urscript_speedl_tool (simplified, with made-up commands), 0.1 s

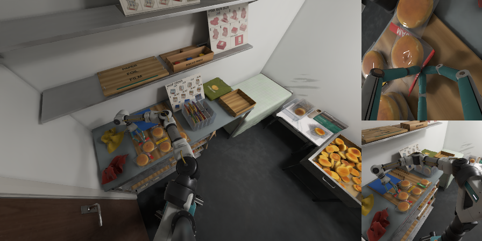R -334 1007 438, 42 82 -40, -59 57 57, 3, tips 0 -9 199, 6 5 199, -5 5 198. Base. Head -68 56. Camera 1053, 0 84 55, 100 0 0

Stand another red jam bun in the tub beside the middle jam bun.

speedl(in_tool([0.001, -0.144, -0.095, -0.23, 0.04, -0.04]), a=5)
rq_move(255)
set_thumb([0.000, 0.000, 0.000])
set_index([0.000, 0.000, 0.000])
set_middle([0.000, 0.000, 0.000])
set_base([0.000, 0.000, 0.00])
set_head([0.00, 0.00])
